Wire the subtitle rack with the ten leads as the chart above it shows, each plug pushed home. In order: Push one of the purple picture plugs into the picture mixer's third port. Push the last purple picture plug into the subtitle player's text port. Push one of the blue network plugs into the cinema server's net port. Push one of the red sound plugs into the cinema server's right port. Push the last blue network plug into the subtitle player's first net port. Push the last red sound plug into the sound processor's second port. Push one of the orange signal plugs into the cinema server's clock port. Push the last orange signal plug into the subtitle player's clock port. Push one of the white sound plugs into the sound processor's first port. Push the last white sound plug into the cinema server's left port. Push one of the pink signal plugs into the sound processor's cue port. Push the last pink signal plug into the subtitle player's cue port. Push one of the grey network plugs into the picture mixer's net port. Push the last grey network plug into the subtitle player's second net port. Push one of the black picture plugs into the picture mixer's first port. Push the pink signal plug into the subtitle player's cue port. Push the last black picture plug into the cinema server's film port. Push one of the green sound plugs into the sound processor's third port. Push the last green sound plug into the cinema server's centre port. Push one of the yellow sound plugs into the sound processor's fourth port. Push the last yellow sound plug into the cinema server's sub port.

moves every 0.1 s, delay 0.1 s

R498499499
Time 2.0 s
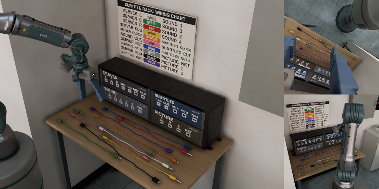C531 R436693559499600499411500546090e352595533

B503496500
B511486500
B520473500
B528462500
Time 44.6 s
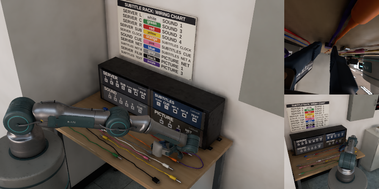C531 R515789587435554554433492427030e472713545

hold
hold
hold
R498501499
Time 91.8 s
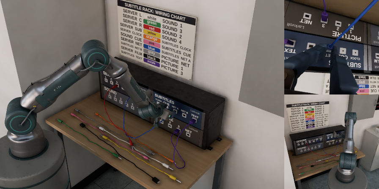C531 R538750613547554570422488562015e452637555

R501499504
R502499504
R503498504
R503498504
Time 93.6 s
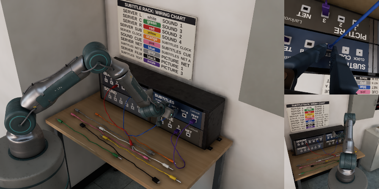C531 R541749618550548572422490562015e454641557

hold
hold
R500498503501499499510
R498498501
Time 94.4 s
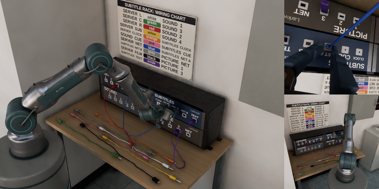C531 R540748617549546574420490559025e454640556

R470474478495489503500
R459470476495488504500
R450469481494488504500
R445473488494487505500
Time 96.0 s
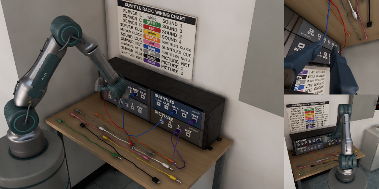C531 R463744637490574566401485501030e424616567

R466534534493487500500
R468537533494488500500
R472541531494488500500
R477544527494488500500
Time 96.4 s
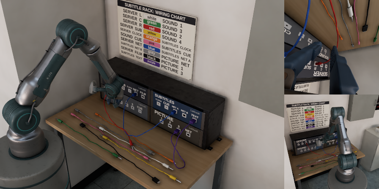C531 R451759650479580556402484485030e427626582

R484538520494489499500
R490529511496492499500
R495515503498496499500
R498505500
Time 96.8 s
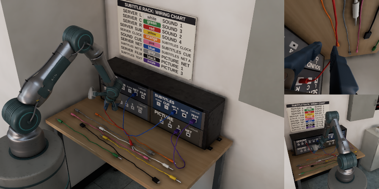C531 R446772656473584548405484474030e429635592

R499499500500500500500
hold
hold
R499499499
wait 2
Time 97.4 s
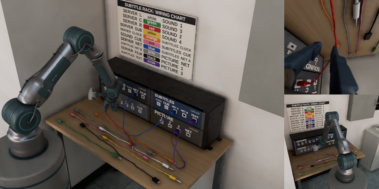C531 R446772656473584548405483474030e429635592

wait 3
R499498493499496500500
R498497486499491499500
R499497478498488499500
R498501474498488499500
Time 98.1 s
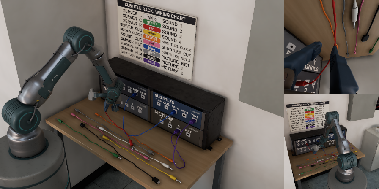C531 R446772653470584545407484467030e430635590

R499510476498490499500
R499518483498492499500
R499520491499495500500
R499517496
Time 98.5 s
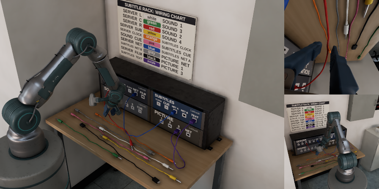C531 R446777644465585538412484455030e434638590

R499510499
R499503500
hold
R499498499500500499470
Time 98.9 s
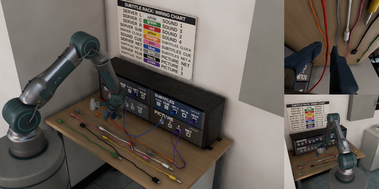C531 R446781644464585538412483455030e436641591

hold
hold
hold
hold
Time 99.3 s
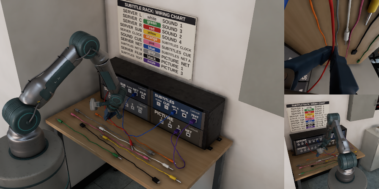C531 R446781644465585538412484455000e435640591

hold
hold
R493496502500504500500
R488493506500508500500
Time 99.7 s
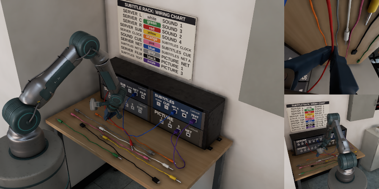C531 R446781644465585538412484455000e435640591

R481490510501511500500
R478488513501511500500
R476488514501512501500
R475488515501512501500
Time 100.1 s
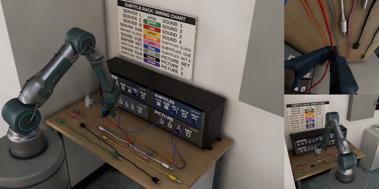C531 R439777649471585543406484468000e428634592

R476488515501512500500
R476488516501511500500
R477489517501511500500
R477490517501512500500
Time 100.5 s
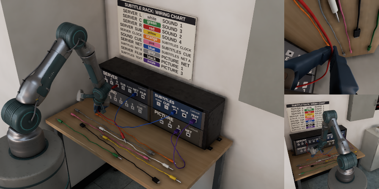C531 R431773654477585548403484483000e421630594

R477489517502512500500
R477490517502512500500
R481492515501511500500
R485494511501509501500
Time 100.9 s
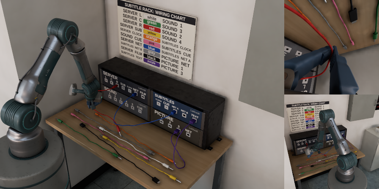C531 R421769662487584553401484501000e409626598

R492496506501505500500
R497497502
R500498499500500500500
hold
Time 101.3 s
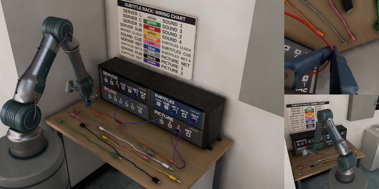C531 R418768665491584554401485507000e406625598

hold
hold
hold
hold
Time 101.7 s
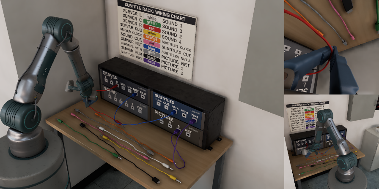C531 R418768665490584554402484507000e407625598

hold
R500499499
hold
hold
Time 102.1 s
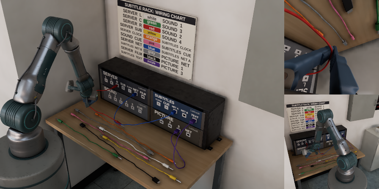C531 R419768665490584554402484507000e407625598

hold
hold
hold
hold
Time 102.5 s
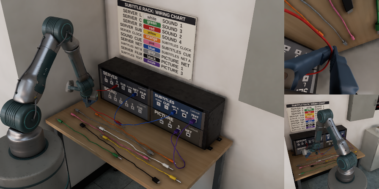C531 R419768665490584554402484507000e407625598

hold
hold
hold
hold
